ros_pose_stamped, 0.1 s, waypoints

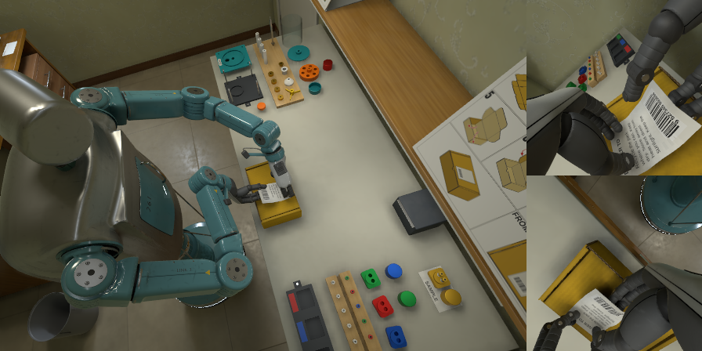R 440 -21 123, 95 0 -31, -31 0 -95, 38, tips 15 20 125, 21 73 126, 4 74 125. L 515 -23 90, 1 -1 -100, -18 98 -1, 31, tips 15 -23 124, 21 -70 125, 4 -69 125. Base. Camera 442 -427 993, 2 47 -88, 95 -28 -13
right_pose: {position: {x: 0.4397, y: -0.0212, z: 0.1229}, orientation: {x: -0.572, y: 0.572, z: -0.416, w: 0.414}}
right_gripper: {position: 0.0382}
right_thumb: {thumb_x: 0.0150, thumb_y: 0.0203, thumb_z: 0.1245}
right_index: {index_x: 0.0213, index_y: 0.0733, index_z: 0.1258}
right_middle: {middle_x: 0.0041, middle_y: 0.0736, middle_z: 0.1252}
left_pose: {position: {x: 0.5146, y: -0.0226, z: 0.0901}, orientation: {x: -0.089, y: 0.996, z: -0.003, w: 0.002}}
left_gripper: {position: 0.0312}
left_thumb: {thumb_x: 0.0147, thumb_y: -0.0232, thumb_z: 0.1244}
left_index: {index_x: 0.0210, index_y: -0.0697, index_z: 0.1252}
left_middle: {middle_x: 0.0039, middle_y: -0.0692, middle_z: 0.1251}
base: {forward: 0.0000, left: 0.0000, turn_left: 0.000}

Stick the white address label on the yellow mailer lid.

right_pose: {position: {x: 0.4411, y: -0.0209, z: 0.1228}, orientation: {x: -0.572, y: 0.572, z: -0.416, w: 0.415}}
right_gripper: {position: 0.0381}
right_thumb: {thumb_x: 0.0150, thumb_y: 0.0194, thumb_z: 0.1247}
right_index: {index_x: 0.0214, index_y: 0.0736, index_z: 0.1257}
right_middle: {middle_x: 0.0046, middle_y: 0.0741, middle_z: 0.1253}
left_pose: {position: {x: 0.5142, y: -0.0216, z: 0.0870}, orientation: {x: -0.089, y: 0.996, z: 0.000, w: 0.000}}
left_gripper: {position: 0.0351}
left_thumb: {thumb_x: 0.0143, thumb_y: -0.0220, thumb_z: 0.1246}
left_index: {index_x: 0.0210, index_y: -0.0696, index_z: 0.1253}
left_middle: {middle_x: 0.0033, middle_y: -0.0747, middle_z: 0.1271}
base: {forward: 0.0002, left: 0.0001, turn_left: 0.000}
